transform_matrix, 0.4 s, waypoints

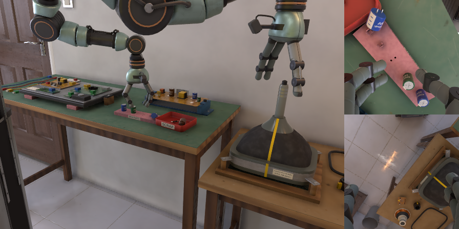R 603 -145 270, 0 0 -100, 0 100 0, 126, tips 0 -75 146, 12 74 147, -12 74 147. L 310 360 63, 1 0 -100, -98 -22 -1, 42, tips 0 30 145, 12 -31 147, -12 -29 147. Base. Camera 264 -701 408, 16 92 -35, 99 -17 2
right matrix: -1.000 -0.001 -0.003 0.603 -0.001 1.000 -0.001 -0.145 0.003 -0.001 -1.000 0.270; gripper: 0.126; thumb: 0.000 -0.075 0.146; index: 0.012 0.074 0.147; middle: -0.012 0.074 0.147
left matrix: 0.216 -0.976 0.009 0.310 -0.976 -0.216 0.002 0.360 0.000 -0.009 -1.000 0.063; gripper: 0.042; thumb: 0.000 0.030 0.145; index: 0.012 -0.031 0.147; middle: -0.012 -0.029 0.147
base: 0.000 0.000 0.000

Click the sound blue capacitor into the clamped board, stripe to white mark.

right matrix: -1.000 -0.001 -0.001 0.603 -0.001 1.000 -0.001 -0.145 0.001 -0.001 -1.000 0.270
left matrix: 0.649 -0.761 -0.003 0.249 -0.761 -0.649 -0.002 0.418 -0.001 0.003 -1.000 0.069; gripper: 0.041; thumb: 0.000 0.030 0.146; index: 0.012 -0.029 0.147
